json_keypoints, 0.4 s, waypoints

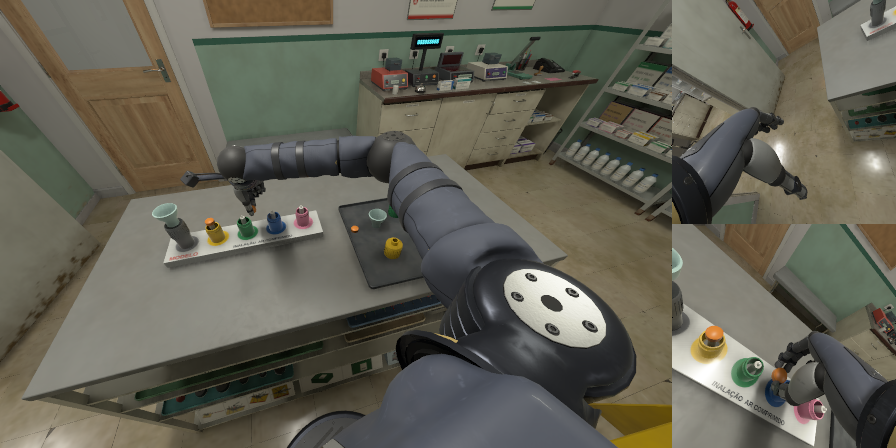R 672 -205 133, 0 0 -100, 92 -38 0, 19, tips 15 27 124, 24 60 125, 6 62 125, -10 41 61, -21 40 55. L 349 505 295, 0 0 -100, -100 0 0, 96, tips 15 12 123, 21 -106 124, 4 -106 125, -13 -107 122, -28 -104 102. Base. Head -41 45. Camera 112 -53 582, 54 -46 -70, -65 -76 0
{"right": {"points": [672.3, -204.3, 252.8, 653.9, -197.2, 132.9, 689.6, -212.0, 132.8], "thumb": [15.3, 27.3, 124.4], "index": [24.0, 60.3, 125.4], "middle": [6.3, 61.6, 124.7], "ring": [-9.8, 41.4, 60.8], "little": [-21.1, 40.4, 55.2]}, "left": {"points": [349.3, 505.5, 415.1, 291.3, 505.5, 295.1, 407.3, 505.5, 295.1], "thumb": [15.0, 12.0, 123.1], "index": [21.1, -105.7, 124.2], "middle": [4.0, -106.2, 125.3], "ring": [-12.6, -106.9, 121.5], "little": [-28.2, -104.4, 102.2]}, "base": [0.0, 0.0, 0.000], "head": [-0.708, 0.781]}

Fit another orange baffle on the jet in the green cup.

{"right": {"points": [690.0, -177.1, 244.3, 678.7, -173.8, 124.3, 701.7, -180.4, 124.3], "thumb": [16.0, 31.9, 123.3], "index": [23.7, 57.9, 124.6], "middle": [6.3, 60.4, 124.4], "ring": [-10.0, 40.9, 61.2], "little": [-20.6, 40.6, 54.9]}, "left": {"points": [349.2, 505.3, 415.2, 291.1, 505.3, 295.2, 407.1, 505.3, 295.1]}, "base": [0.1, 0.0, 0.000]}
